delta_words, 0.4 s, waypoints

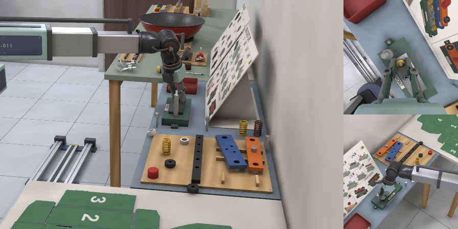R 49 631 1652, 20 93 29, 82 0 -58, 21. Camera 1487, 2 39 92, 100 -4 0

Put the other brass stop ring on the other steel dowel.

R down 1 tipaway 0 open 15
